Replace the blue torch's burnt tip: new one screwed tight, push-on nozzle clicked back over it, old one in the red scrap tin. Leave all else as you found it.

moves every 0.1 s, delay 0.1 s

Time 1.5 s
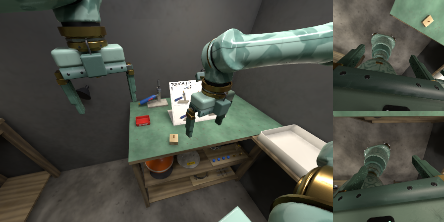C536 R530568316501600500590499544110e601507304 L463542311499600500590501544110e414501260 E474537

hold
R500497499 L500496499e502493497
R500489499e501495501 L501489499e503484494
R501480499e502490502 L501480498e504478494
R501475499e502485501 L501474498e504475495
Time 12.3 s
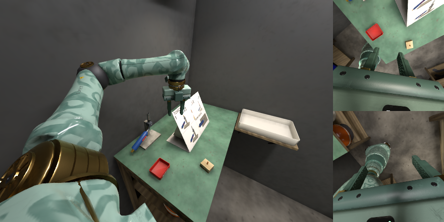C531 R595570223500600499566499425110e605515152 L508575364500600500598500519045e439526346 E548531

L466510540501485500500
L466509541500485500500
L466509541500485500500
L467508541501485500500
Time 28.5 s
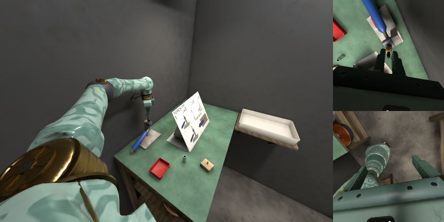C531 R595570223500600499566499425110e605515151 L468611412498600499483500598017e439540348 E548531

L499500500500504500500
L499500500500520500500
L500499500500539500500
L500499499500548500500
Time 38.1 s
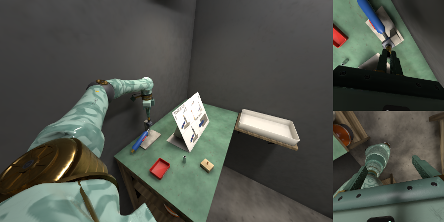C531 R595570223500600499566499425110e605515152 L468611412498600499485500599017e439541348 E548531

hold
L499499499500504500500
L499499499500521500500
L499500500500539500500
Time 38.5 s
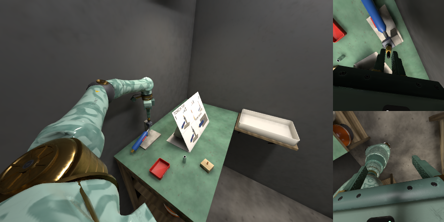C531 R595570223500600499566499425110e605515152 L468611412498600499485500599017e439541348 E548531

L499500500500548500500
L500499500500550500500
L500499499500550500500e499500500
L500500500500551500500
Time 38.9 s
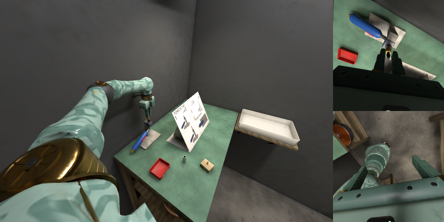C531 R595570223500600499566499425110e605515152 L468611412498600499546502589017e439543348 E548531

L500500500500550499500
L500500500500550500500
L499499500500550500500
L500499500500550500500
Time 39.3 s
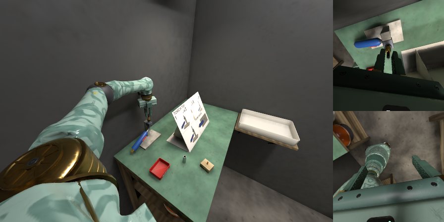C531 R595570223500600499566499425110e605515152 L468611412498600500594502535017e438543348 E548531

L500500499500550500500
L500500499500551500500e499499499
L499499500500549500500
L500499500500550500500
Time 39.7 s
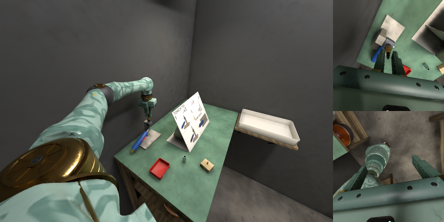C531 R595570223500600499566499425110e605515152 L468611412498600500589502455017e438544348 E548531

L500500500500550500500
L500500500500548500500
L499500500500541500500
L499499499500532500500
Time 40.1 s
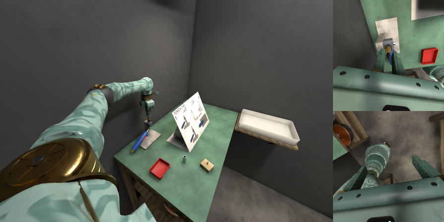C531 R595570223500600499566499425110e605515152 L468611412498600500546500411017e438546348 E548531

L500499499500518500500
hold
L500500500
L499500500500500500483
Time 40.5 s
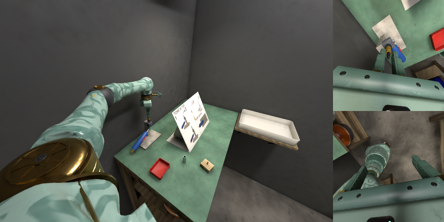C531 R595570223500600499566499425110e605515152 L468611412498600499517500401017e438546348 E548531

hold
hold
hold
L500499500500496500500
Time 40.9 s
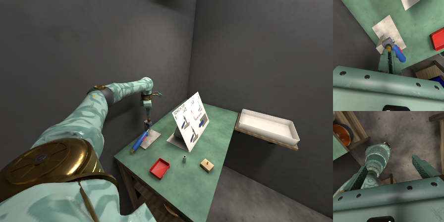C531 R595570223500600499566499425110e605515152 L468611412498600499516500401006e438546348 E548531

L500500500500479500500
L500500500500461500500
L500500500500452500500e500494499
L500500500500450500500
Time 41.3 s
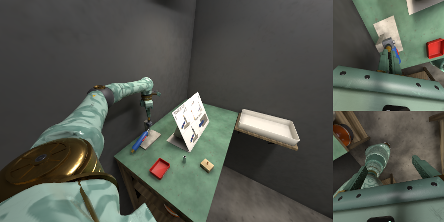C531 R595570223500600499566499425110e605515152 L468611412498600500552501415006e438545348 E548531

L500500500500450500500
L500500500500449500500
L500500500500450500500
L500500499500450500500
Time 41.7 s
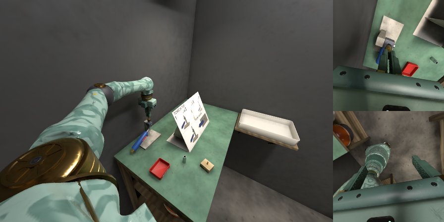C531 R595570223500600499566499425110e605515152 L468611412498600500596502471006e438544348 E548531

L500500499500450500500
L500500499500450500500
L500500499500450500500e501494500
L500500499500449500500
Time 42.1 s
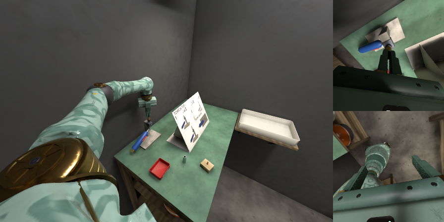C531 R595570223500600499566499425110e605515152 L468611412498600500594502534006e438544348 E548531

L501500499500450500500
L501500500500450500500
L501500500500450500500
L501500500500451500500
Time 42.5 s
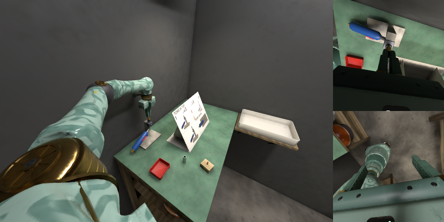C531 R595570223500600499566499425110e605515152 L468611412498600499539501592006e439542348 E548531

L501500500500459500500
L501500500500469500511
L501500500500482500500
hold
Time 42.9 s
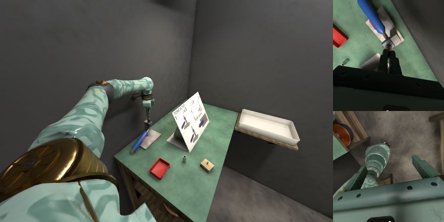C531 R595570223500600499566499425110e605515152 L468611412498600499489501599006e439542348 E548531

hold
hold
hold
L499500499501503500500
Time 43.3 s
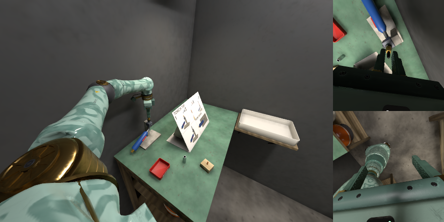C531 R595570223500600499566499425110e605515152 L468611412498600499483501599017e439542348 E548531

L499500499501520500500e498498501
L499499500500539500500
L500499500500549500500
L500500500500550500500
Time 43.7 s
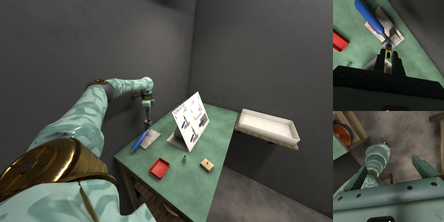C531 R595570223500600499566499425110e605515151 L468610412498600500520501598017e438541348 E548531

L499500500500550500500
L500499499500550500500
L500499499500550500500e500500501
L500500500500550500500
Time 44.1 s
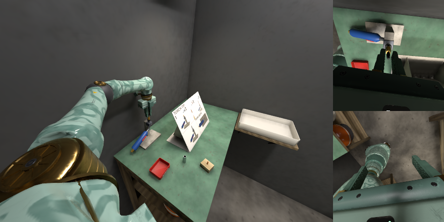C531 R595570223500600499566499425110e605515151 L468610412498600500575502566017e438543348 E548531

L500500500500550500500
L499500500500550500500
L499499500500551500500
L499500500500550500500
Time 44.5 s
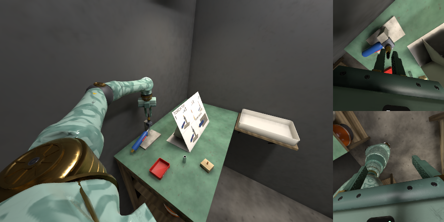C531 R595570223500600499566499425110e605515152 L468611412498600500599502489017e438544348 E548531

L500500499500550500500
L500499499500549500500
L500499500500550500500e501499500
L500500500500549500500
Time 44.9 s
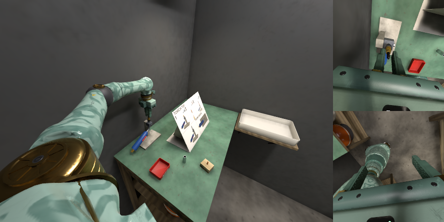C531 R595570223500600499566499425110e605515152 L468611412499600500574501432017e437545348 E548531

L500499500500542500500
L499500500500531500500
L499500500501517500500
hold
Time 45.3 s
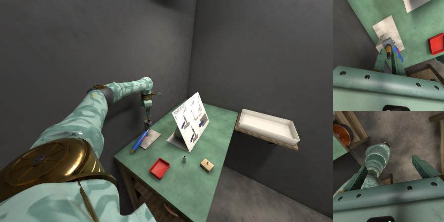C531 R595570223500600499566499425110e605515152 L468611412499600499522500402017e438546348 E548531

L500499499
L501499499500500500483
hold
L500500500
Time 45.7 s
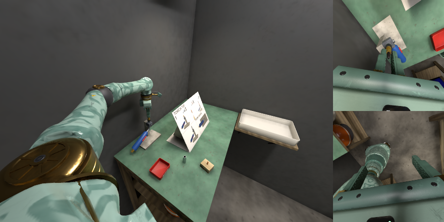C531 R595570223500600499566499425110e605515152 L468611412498600500516500401006e437546348 E548531

hold
hold
hold
L500500500500479500500
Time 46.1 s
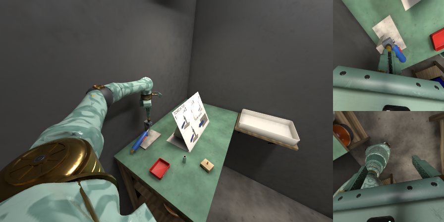C531 R595570223500600499566499425110e605515152 L468611412499600500516500401006e437546348 E548531

L500500500500459500500
L500500500500450500500
L500500500499450500500
L500500500499449500500e503496501
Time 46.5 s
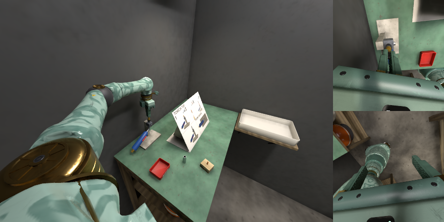C531 R595570223500600499566499425110e605515152 L468611412498600500566501425006e437546348 E548531

L500500500500449500500
L500500500500450500500
L500500500500450500500
L500500500500450500500
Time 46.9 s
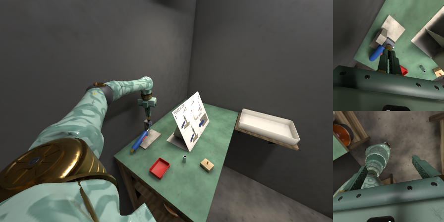C531 R595569223500600499566499425110e605515152 L468610412498600500599502489006e438544348 E548531

L500500500500449500500e501494499
L500500500500450500500
L500500500500450500500
L500500500500450500500
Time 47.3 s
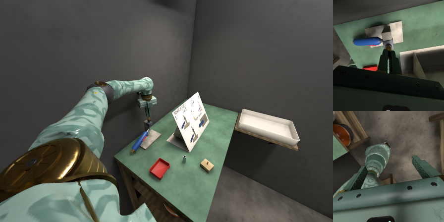C531 R595570223500600499566499425110e605515152 L468611413498600500581502558006e439543348 E548531

L500500500500450500500
L501501500500450500500
L501501500500452500500
L501501500500458500500
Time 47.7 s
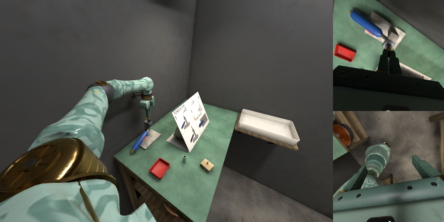C531 R595570223500600499566499425110e605515152 L468611413498600499513501599006e439542349 E548531

L500501500500469500511e500494499
L500501500500482500500
hold
hold
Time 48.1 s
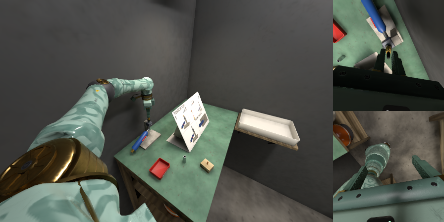C531 R595570223500600499566499425110e605515151 L468611412498600499483500599017e440540348 E548531

L500499499500504499500
L500499499500521499500
L500500500501539500500
L499500500501548500500
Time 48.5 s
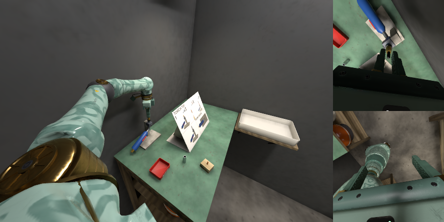C531 R595570223500600499566499425110e605515152 L468611412498600500511501599017e439541348 E548531

L500499500500550500500
L500499500500550500500
L500500500500550500500
L499500499500550500500
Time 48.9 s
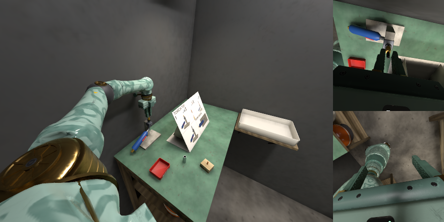C531 R595570223500600499566499425110e605515152 L468611412498600500569501573017e438542348 E548531

L499500499500550500500
L500499500500550500500e500501500
L500499500500550500500
L500499500500550500500
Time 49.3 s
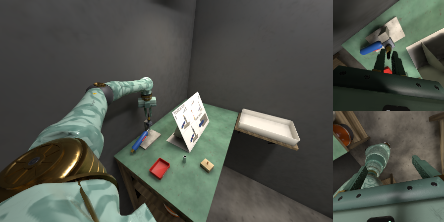C531 R595570223500600499566499425110e605515152 L468611412498600500600502508017e438543348 E548531

L499500500500550500500
L499500500500550500500e500499499
L500500499500550500500
L501499500500550500500
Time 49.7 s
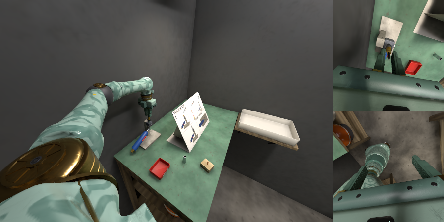C531 R595570223500600499566499425110e605515151 L468611412498600500580501439017e438544348 E548531

L500500500500549500500
L500499500500542500500
L499500499501532500500
L499499499501517500500
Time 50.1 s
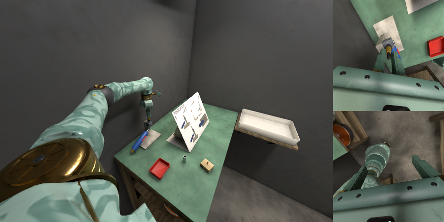C531 R595570223500600499566499425110e605515151 L468611412498600499527500404017e438545348 E548531

L500499500500506500500
hold
L500500500500500500483
hold
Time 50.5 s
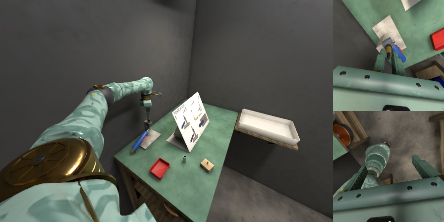C531 R595570223500600499566499425110e605515152 L468611412498600500516500401017e438546348 E548531

hold
hold
L499500500500496500500
L499500500500479500500
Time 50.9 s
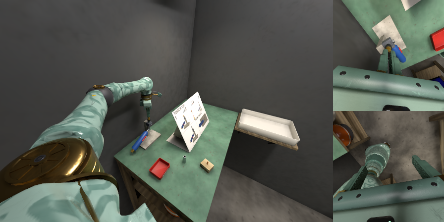C531 R595570223500600499566499425110e605515152 L468611412498600500517500401006e437546348 E548531

L499500500500461500500
L499500500500452500500
L500500500500450500500e501495500
L500500500500450500500
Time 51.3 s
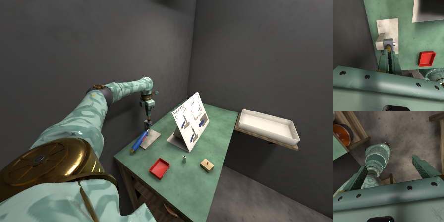C531 R595570223500600499566499425110e605515152 L468611412498600500573501432006e437545348 E548531

L500500499500450500500
L500500499500450500500
L500500499499450500500
L500500499500449499500
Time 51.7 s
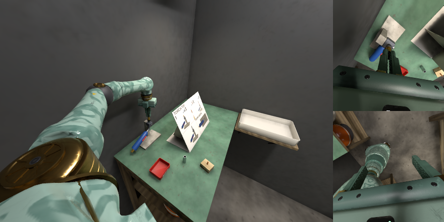C531 R595570223500600499566499425110e605515151 L468611412498600500600502498006e438544348 E548531

L500500499500450500500e501495500
L500500499500450500500
L500500499500450500500
L501500499500450500500
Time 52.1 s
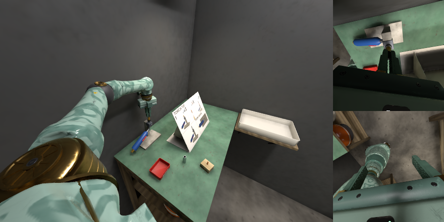C531 R595570223500600499566499425110e605515152 L468611412498600500581502559006e438543348 E548531

L501500499500450500500
L501501499500450499500
L501501499500451499500e501495501
L501501500500459500500
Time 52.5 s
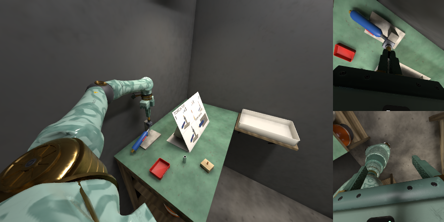C531 R595570223500600499566499425110e605515152 L468611412498600500513501599006e439542348 E548531

L501501500500469500511
L501501500500482500500
hold
hold
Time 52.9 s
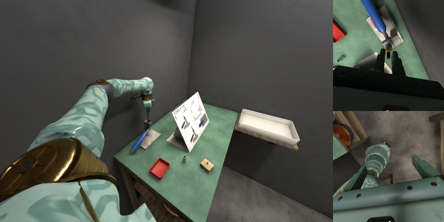C531 R595570223500600499566499425110e605515151 L468611412498600499483500598017e439541348 E548531

L500499499500504500500
L500499499500521499500
L500499500500539499500
L499499500500548500500
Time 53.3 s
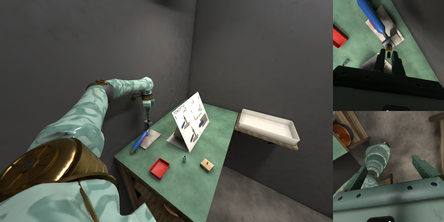C531 R595570223500600499566499425110e605515152 L468611412498600499511501599017e439542348 E548531

L499500500500551500500
L500500500500551500500
L500499500500550500500
L500499500500550500500e500500500
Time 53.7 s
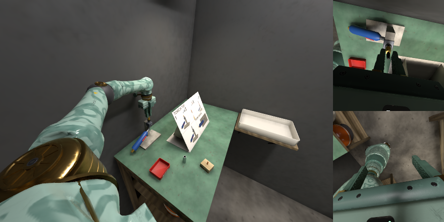C531 R595570223500600499566499425110e605515152 L468611412498600499575502566017e438543348 E548531

L500500500500550500500
L500499500500550500500
L500499499500550500500
L500500499500550500500
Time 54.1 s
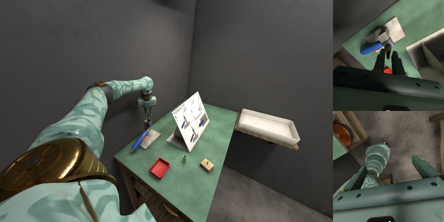C531 R595570223500600499566499425110e605515151 L468610412498600500600502499017e438543348 E548531

L499500500500550500500
L499500500500550500500e500500500
L500500500500550500500
L501499500500550499500
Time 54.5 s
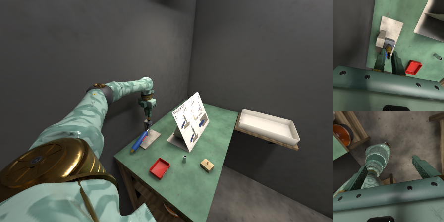C531 R595570223500600499566499425110e605515151 L468611412498600500580502440017e438545348 E548531

L500499499500549500500
L499499499500541500500
L499500500500532500500
L499500500500518500500
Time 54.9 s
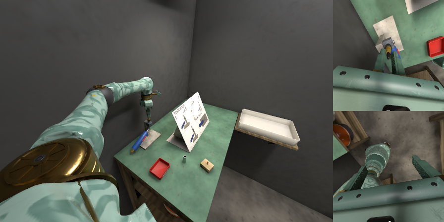C531 R595570223500600499566499425110e605515152 L468611412498600499523500403017e438546348 E548531

hold
hold
L500500500500499500483
hold
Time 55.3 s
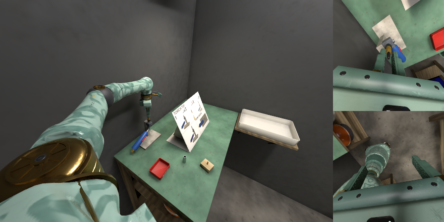C531 R595570223500600499566499425110e605515152 L468611412498600499516500401011e438546348 E548531

hold
hold
hold
hold
